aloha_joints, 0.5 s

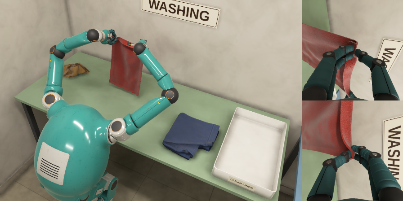R joints 148 72 -62 99 82 -74 55, 593 -97 450, 82 37 -44, 47 0 88, 0, tips 0 -6 146, 12 4 148, -12 6 147. L joints 151 62 -61 96 -113 96 61, 599 114 449, 88 -2 -47, 47 -1 88, 1, tips 0 12 147, 12 -5 146, -12 -6 146. Torso joints 316. Base. Camera -719 -786 1297, 68 32 -66, 45 -89 3
[2.628, 1.083, -1.073, 1.680, -1.965, 1.676, 1.067, 0.00, 0.000, 0.012, 0.147, 0.012, -0.005, 0.146, -0.012, -0.006, 0.146, 2.586, 1.256, -1.076, 1.726, 1.433, -1.294, 0.953, 0.00, 0.000, -0.006, 0.146, 0.012, 0.004, 0.148, -0.012, 0.006, 0.147, 0.316, 0.000, 0.000, 0.000]

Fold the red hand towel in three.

[2.628, 1.083, -1.072, 1.680, -1.965, 1.676, 1.067, 0.00, 0.000, -0.006, 0.137, 0.012, 0.006, 0.141, -0.012, 0.007, 0.141, 2.587, 1.256, -1.076, 1.726, 1.433, -1.294, 0.953, 0.00, 0.000, 0.012, 0.137, 0.012, -0.012, 0.140, -0.012, -0.008, 0.141, 0.316, 0.000, 0.000, 0.000]
